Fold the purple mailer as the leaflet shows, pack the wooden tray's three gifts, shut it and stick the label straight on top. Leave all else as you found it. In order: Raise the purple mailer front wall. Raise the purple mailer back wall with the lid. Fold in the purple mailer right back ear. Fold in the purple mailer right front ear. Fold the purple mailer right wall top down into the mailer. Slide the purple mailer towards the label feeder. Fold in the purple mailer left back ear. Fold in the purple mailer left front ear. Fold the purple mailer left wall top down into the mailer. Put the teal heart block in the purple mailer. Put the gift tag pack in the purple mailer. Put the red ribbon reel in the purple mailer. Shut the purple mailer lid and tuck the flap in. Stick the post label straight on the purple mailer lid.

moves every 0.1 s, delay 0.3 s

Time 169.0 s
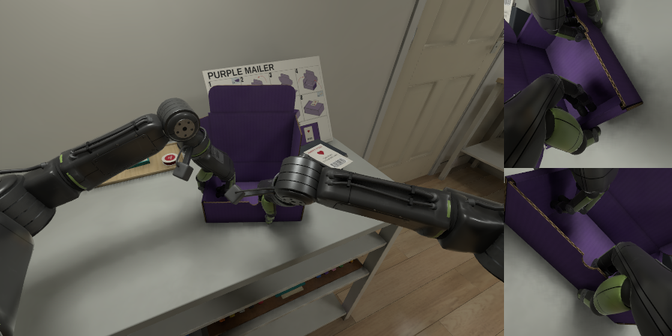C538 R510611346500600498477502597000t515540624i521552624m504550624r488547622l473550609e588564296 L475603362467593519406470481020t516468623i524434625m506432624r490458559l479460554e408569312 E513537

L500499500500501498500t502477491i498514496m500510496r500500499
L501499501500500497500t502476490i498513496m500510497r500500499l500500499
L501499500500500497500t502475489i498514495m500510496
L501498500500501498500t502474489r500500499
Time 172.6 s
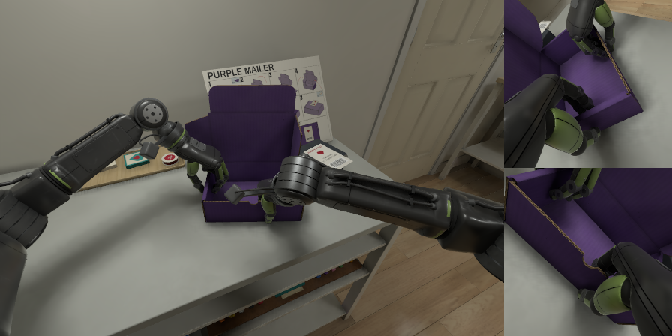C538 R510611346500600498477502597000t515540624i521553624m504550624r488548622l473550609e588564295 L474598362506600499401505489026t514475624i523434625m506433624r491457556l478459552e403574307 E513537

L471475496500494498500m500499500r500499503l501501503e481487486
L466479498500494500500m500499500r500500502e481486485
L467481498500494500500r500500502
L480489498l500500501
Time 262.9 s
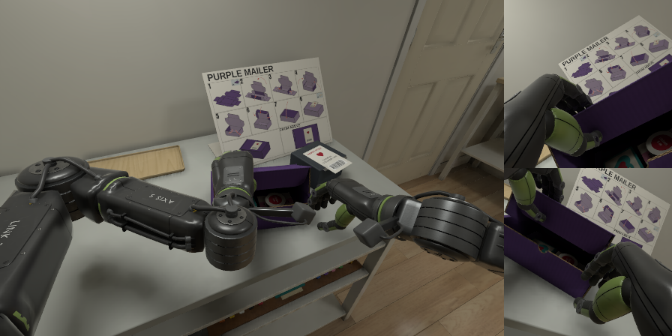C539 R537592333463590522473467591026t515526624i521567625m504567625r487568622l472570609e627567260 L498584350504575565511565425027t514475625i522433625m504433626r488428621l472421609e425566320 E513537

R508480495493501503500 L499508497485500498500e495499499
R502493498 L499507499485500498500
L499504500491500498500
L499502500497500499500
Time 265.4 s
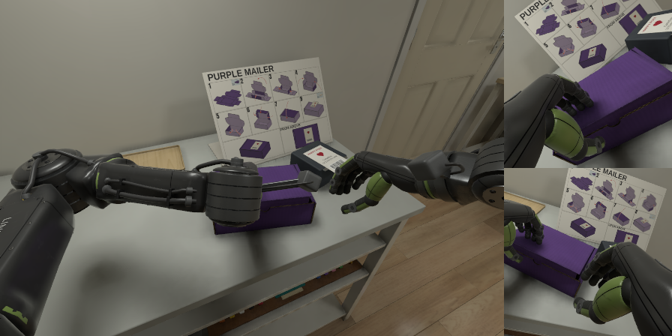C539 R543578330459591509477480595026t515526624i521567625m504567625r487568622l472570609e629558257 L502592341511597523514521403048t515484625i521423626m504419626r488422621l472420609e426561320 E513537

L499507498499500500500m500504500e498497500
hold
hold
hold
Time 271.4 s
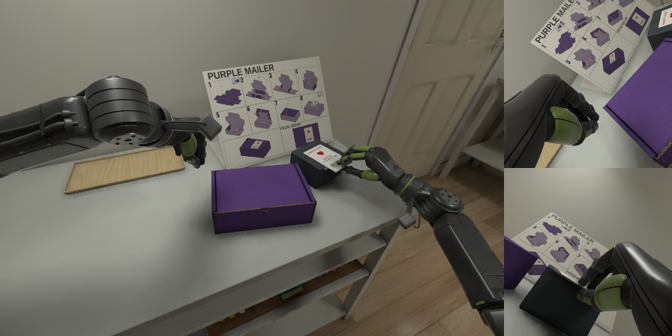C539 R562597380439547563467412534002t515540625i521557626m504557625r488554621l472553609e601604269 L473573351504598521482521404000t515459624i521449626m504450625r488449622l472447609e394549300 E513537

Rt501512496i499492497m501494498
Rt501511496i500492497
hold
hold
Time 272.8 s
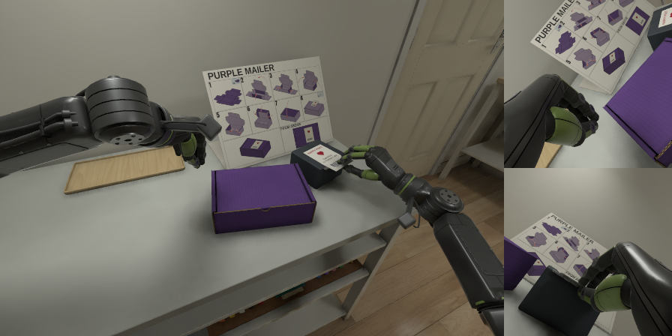C539 R562596380439547563467412534000t516543624i521556625m504555625r488554621l473552609e601604270 L473573351504598520482521404000t515459624i521449626m504450625r488449622l472447609e394549300 E513537

R502461496e513484502
R501458497m500495497e513481503
R490463495500503500500e514484499
R475469490500507500500
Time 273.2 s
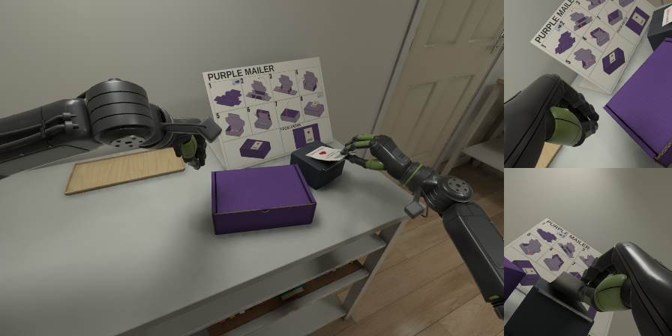C539 R562584379439547563467412534000t516544624i521555625m504554625r488552621l473552609e606598270 L473573351504598520482521404000t515459624i521449626m504450625r488449622l472447609e393549300 E513537

R472477488500508500500
R478483490501506500500
R483488492501505501500
R483489493500504501500
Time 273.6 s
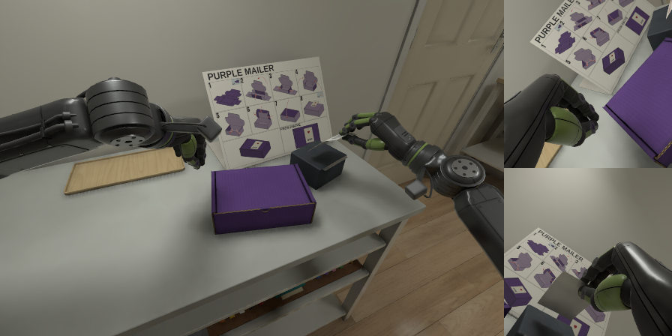C539 R555571376444548568470412537000t516544624i521555625m504554625r488552621l473552609e613591268 L473573351504598520482521404000t515459624i521449626m504450625r488449622l472447609e394549300 E513537

R483489493500503500500
R484490493501503500500
R487493493500504501500
R489496494499504500500
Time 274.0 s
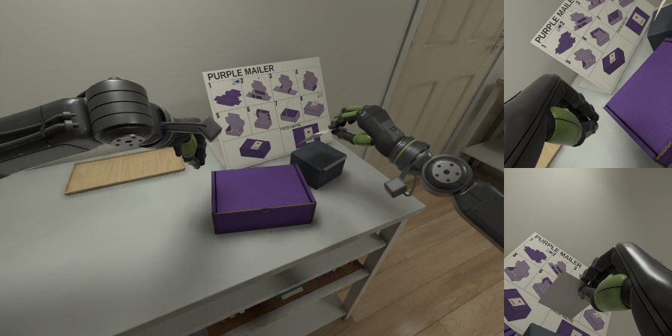C539 R547566374449547571472412538000t516544624i521555625m504554625r488552621l473552609e619577268 L473573351504598520482521404000t515459624i521449626m504450625r488449622l472447609e393549300 E513537

R488497495500504500500
R486496495500503500500
R482494493500504500500
R472492488500507500500
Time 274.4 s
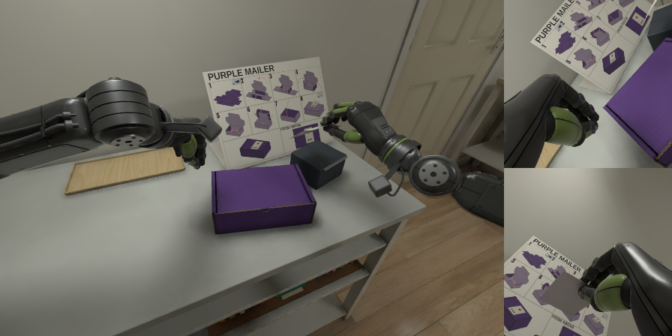C539 R542564371453547575475412540000t516544624i521555625m504554625r488552621l473552609e621558270 L473573351504598521482521404000t515459624i521449626m504450625r488449622l472447609e394549300 E513537

R462494485500509500500
R458498484500510499500
R461502486499510499500
R474503489499507500500
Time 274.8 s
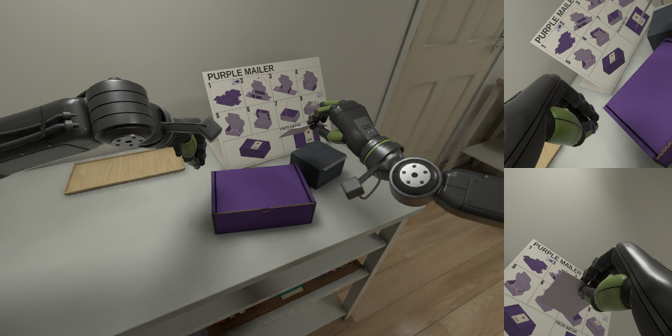C539 R530561367460547579479411542000t516544624i521555625m504554625r488552621l472552609e616547275 L473573351504598520482521404000t515459624i521449626m504450625r488449622l472447609e393549300 E513537

R485502493500504500500
R489503494501503500500
R489503495501503500500e489507510
R486503494500503500500e492524510
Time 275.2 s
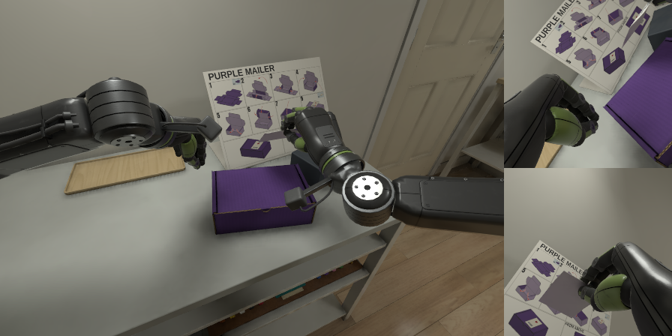C539 R518563362469548582483412545000t516544624i521555625m504554625r488552621l472552609e607543283 L473573351504598520482521404000t515459624i521449626m504450625r488449622l472447609e394549300 E513537

R486503494500503500500t501509496i499492497m500494497e495558508
R486508494500504500500e490569507
R484514493500506500500e479547510
R484518493501505500500e479527509
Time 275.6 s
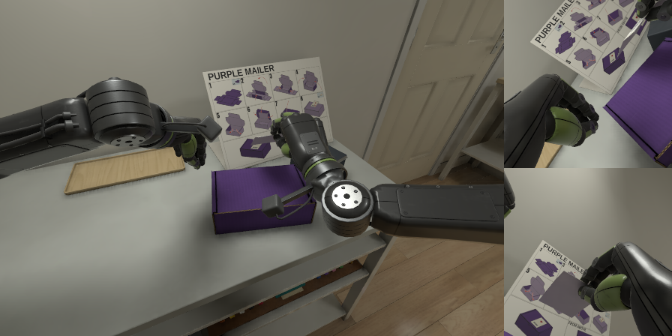C539 R512564360473548584485412545000t516544623i521555625m504554625r488552621l472552609e603556287 L473573351504598520482521404000t515459624i521449626m504450625r488449622l472447609e394549300 E513537

R490523495t500505499i500495499m501497499r500501501e489520503
R498517497e495511500
R502507499e499505499
R502500499500500501500t500506498r500499500e499501500
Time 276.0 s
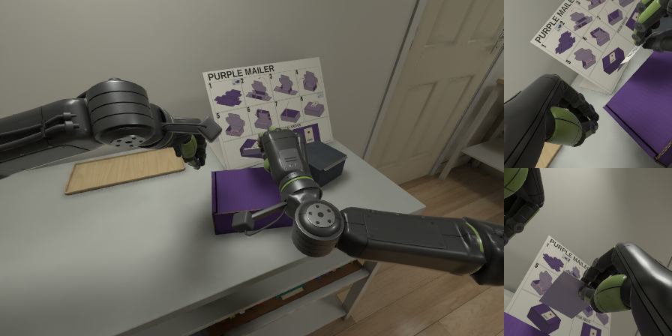C539 R506573358479548585488412546000t515543624i520554625m503553624r488553621l472552609e596572290 L473573351504598520482521404000t515459624i521449626m504450625r488449622l472447609e394549300 E513537

Re500500500
R500499499
hold
hold
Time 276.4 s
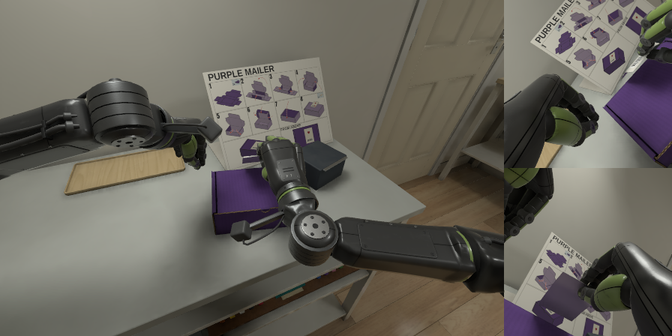C539 R506575358478547585488412546000t515543624i520554625m504553625r488553621l473552609e596573290 L473573351504598520482521404000t515459624i521449626m504450625r488449622l472447609e394549300 E513537

R500503497
R500509494
R500513491 L511502503
R501514489 L527507511
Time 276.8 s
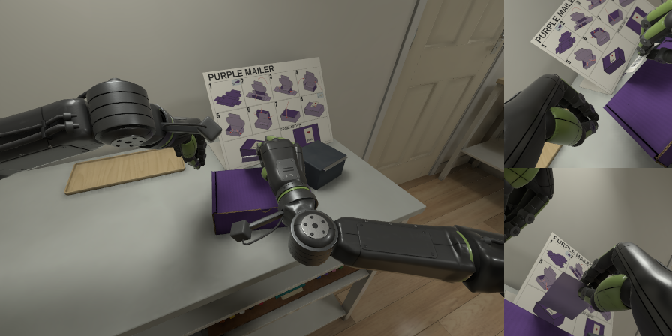C539 R506576357478547585488412546000t515543624i520554625m504553625r488552621l472552609e596573290 L473573351504598520482521404000t515459624i521449626m504450625r488449622l472447609e394549300 E513537

R503515489 L537510516
R503515489 L540511517
R502515490 L539511516
R501516491 L539511516
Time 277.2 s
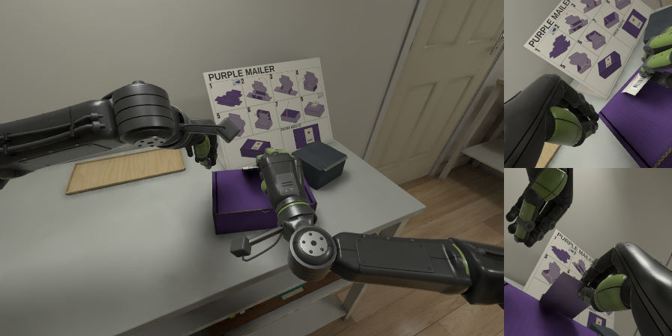C539 R507582353478547585488412546000t515543624i520554625m504553625r488552621l472552609e597578288 L483576356504598520482521404000t515459624i521449626m504450625r488449622l472447609e402550308 E513537

R500517493 L539510516
R501517495 L539510516
R501512497 L528513511
R501504498 L513517504
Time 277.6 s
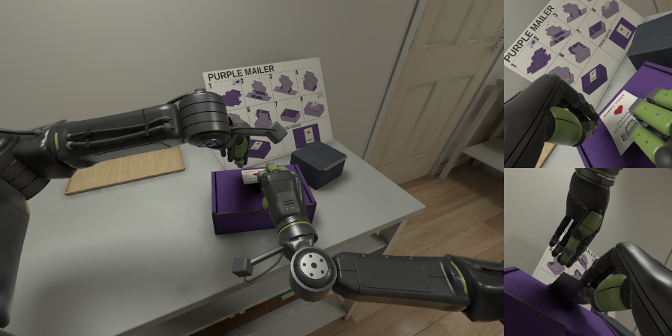C539 R507590350478547585488412546000t515543624i520554625m504553625r488552621l472552609e597583286 L500581364504598520482520404000t515459624i521449626m504450625r488449622l472447609e418552317 E513537

L502519500
L499517498
R500499499 L499513498
L500509499
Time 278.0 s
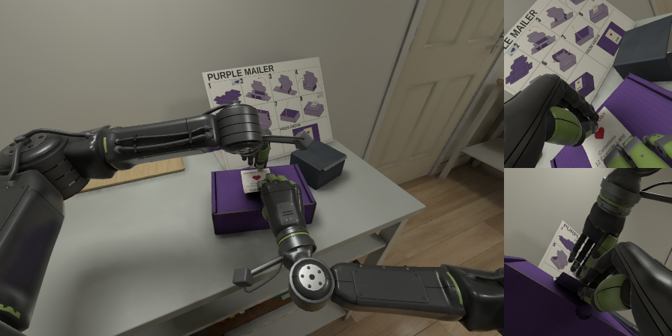C539 R507593349478547585489412546000t515543624i520554625m504553625r488552621l472552609e597585285 L507589367504598520482521404000t515459624i521449626m504450625r488449622l472447609e425556320 E513537

L500507499
L500508499t502491497i499507498m500502499
L500508499t503479491i498513494m500506497
Rt501508497i500494497m500495497r500499500l500499500 Lt505470484i498520490m501509495
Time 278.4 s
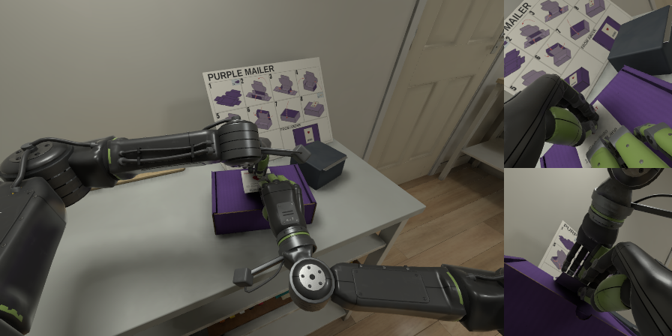C539 R507593349478547585488412546000t515542624i520554625m504553625r488552621l472552609e597585285 L507593367504598521482521404000t514458623i521449626m504450625r488449622l472447609e424558320 E513537

hold
hold
Ri500494498m501497499
Rt500504499i500497499m500498499
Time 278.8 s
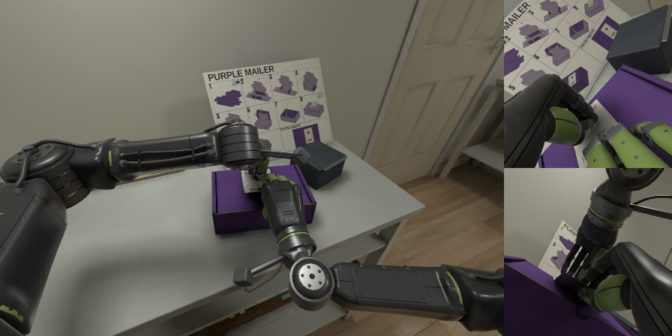C538 R507593350478547585489412546000t515542624i521554625m504553624r488552621l472552609e597585285 L507594367504598521482522404000t514454622i521449626m505451624r488449622l472447609e425559320 E513537

R500498500t500499500i499500500m500501500
R500497501t500498500i500502500m500502500r500503500l500503500
R500496501t500496500i500505500m500505500r500505500l500505500
R500496501t500486500i500512500m500511500r500510500l500517500
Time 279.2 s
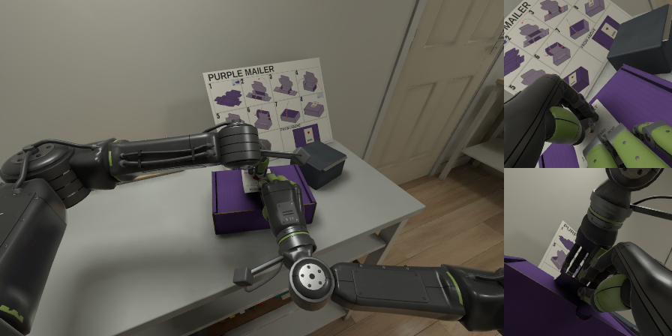C538 R507593350478547585488412546000t515542624i521555625m504553624r488551621l473551609e597585286 L507594367504598521482522404000t514454622i521449626m505451624r488449622l472447609e425559320 E513537

R500496501t500479500i500513501m500513501r500513500
R500496502t500480499m500511501
R500496501t499486498r500509500l500507500
R500497500t499489499i500503500m500503500
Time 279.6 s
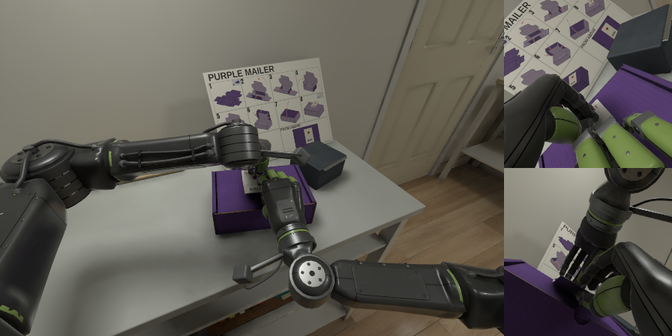C538 R507592350478547585488412546021t516529624i521566625m504564625r488562621l473566610e597584286 L507594367504598521482522404000t514454622i521449626m505451624r488449622l472447609e425559320 E513537

R500496499i500504500m500504500e501495502
R500496499t498491501i500506500m501505501 Le500500500
R500496500m501507502
R500496500t498494502i501507501m501508502
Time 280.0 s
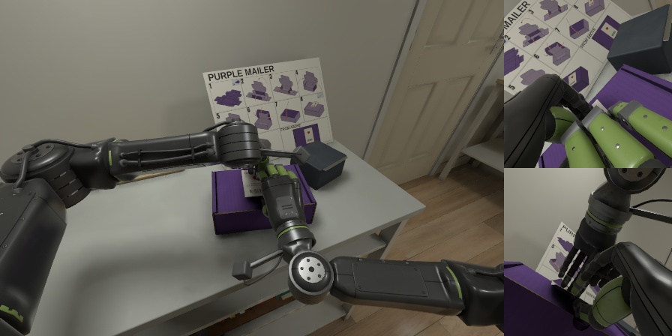C539 R507591351478547585489412546030t516521622i521566625m504566624r488570621l473573610e597583286 L507594368505598520482521404000t514454622i521449626m505451624r488449622l472447609e425559320 E513537

Rm500509502
R500497496t498497502i501507502m500509502
R501497491m500510502
R502498488t499499501
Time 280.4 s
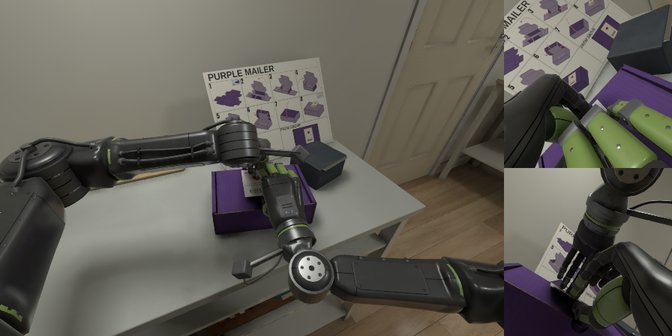C539 R507590351478547585489412546034t515519624i521569625m504567624r488571621l473573610e597583287 L507594368505598520482521404000t514453622i521449626m505451624r488449622l472447609e424558320 E513537

R502499486m500506501
R503499486t501504499i499497499m500501500
R503500487t501505499i499496499m500496499
R502500484m500495499
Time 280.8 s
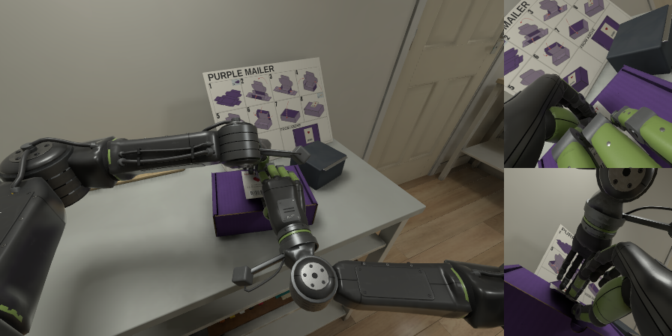C538 R507590347478547586489412546043t514517625i522575626m504576626r488571621l473573610e598583286 L507594368505598521482521404000t514453622i521449626m505451624r488449622l472447609e424558320 E513537

R503499480t501502500
R503498478m500498500
R503498480e503500498
R502499488m500499500e501498500
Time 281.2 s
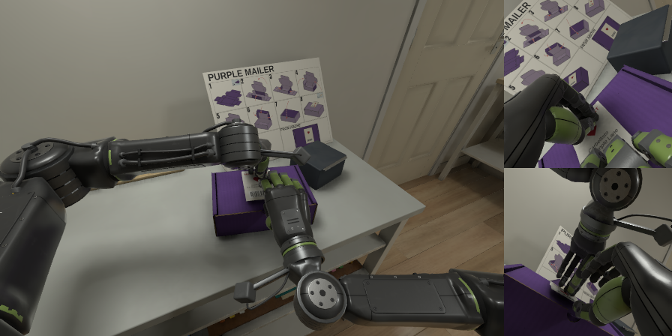C538 R508590340478547585488412546034t515522624i521571625m504572625r488571621l473573610e600585284 L507594368504598521482522404000t514453622i521449626m505451624r488449622l472447609e425558320 E513537

hold
hold
hold
hold
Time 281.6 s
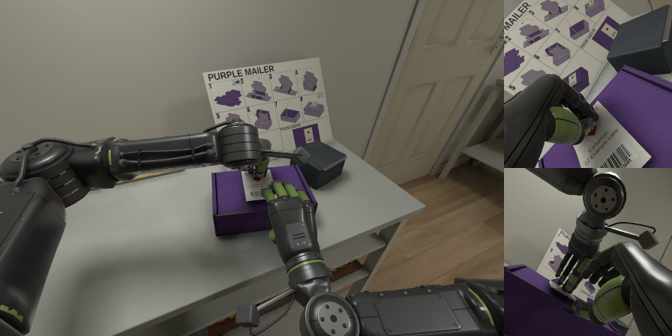C538 R509589334478547585489412546033t515523625i521571625m504570625r488571621l473573610e600585283 L507594368504598521482522404000t514453622i521449626m505451624r488449622l472447609e424558320 E513537

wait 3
R518486497501497500500
R536473496503493501500
R547472502504491502500
R549477510505490502500 L500504498
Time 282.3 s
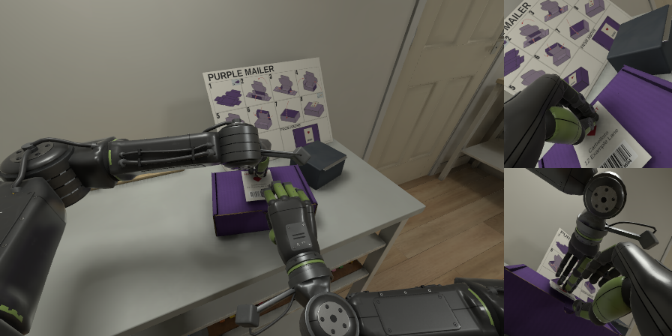C539 R512587334477547585488412545033t515523625i521571625m504570625r488571621l473573610e604583281 L507594367505598521482522404000t514453622i521449626m505451624r488449622l472447609e425558320 E513537

R549479514505489502500 L502498492499499500500
R548480515505488502500 L504492485499498500500
R547480513505488502500 L504492483
R544483512504489502500 L502497484
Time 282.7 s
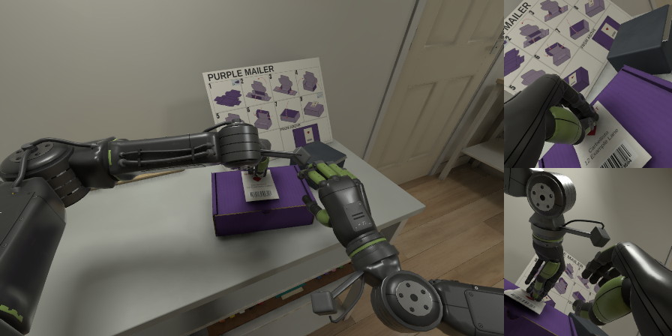C539 R532576338463540584484408537033t515523625i521571625m504570625r488571621l473573610e626571261 L507593366504598521482521404000t514453622i521449626m505451625r488449622l472447609e425558320 E513537

R528490508502493501500 L500505490
R510497503 L499510497
L499508500
R498499499500500500500 L499504499t504476486i498518491m499507496
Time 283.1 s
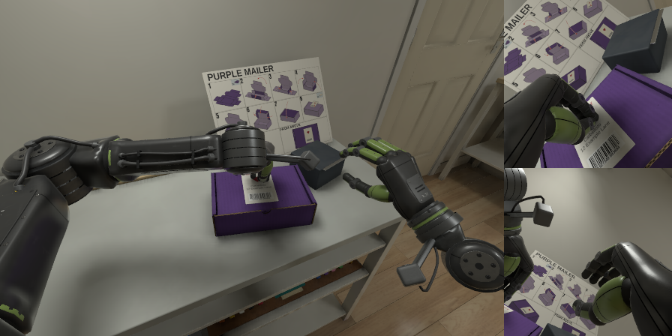C538 R550569343450534580482406529033t515523625i521571625m504570625r488571621l473573610e632569246 L508593360504598521483521404000t514453622i521449626m506450625r488449622l472447609e425558321 E513537

R498499500 L499498496t503483491i499514494m499505498e501494501
L500491491t502492496i499509497m499502500
L501491487t500501499i499503499m499500500
L502497485t500505501i498501500m499499501
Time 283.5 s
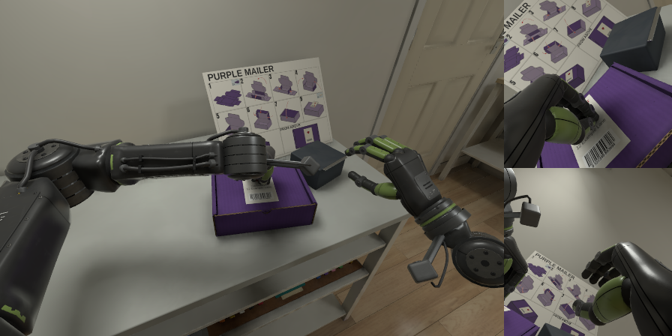C539 R550569344450534579482406529033t515523625i521571625m504570625r488571621l473573610e632569246 L509594360504598521483521404000t514452621i523449625m504451624r488449622l472447609e426557321 E513537

L501505490
L500510496t500502500
L499508499m501500500
L499504498t501497499i500503499m501501500
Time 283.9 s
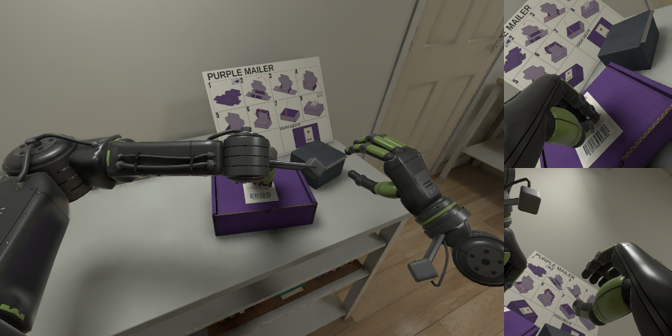C539 R550569343450534579482406529033t515523625i521571625m504570625r488571621l473573610e632569246 L510592355504598521484521404000t514458622i522449626m503450626r488449622l472447609e426557321 E513537

L500498495t503484494i499510496m501504498
L501491490t505473487i498516492m501508496
L501491488t505471485i497517491m501509495
L501497486t506474486
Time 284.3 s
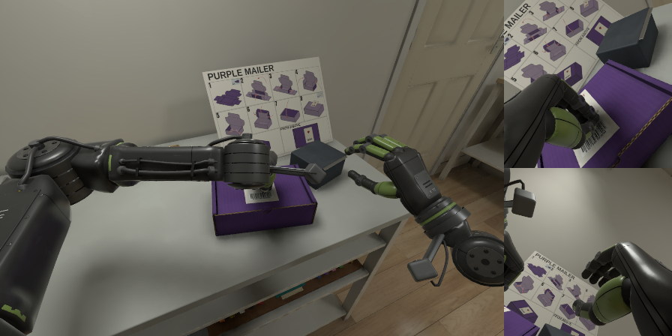C539 R550569344450534579482406529033t515523625i521571625m504570625r488571621l473573610e632569246 L510593354504598521483521404000t514456622i522450625m504450625r488449622l472447609e427557321 E513537

L501505489
L500510495t507475487i499518492
R499499499 L499508499
L499503499t506476486i499517491
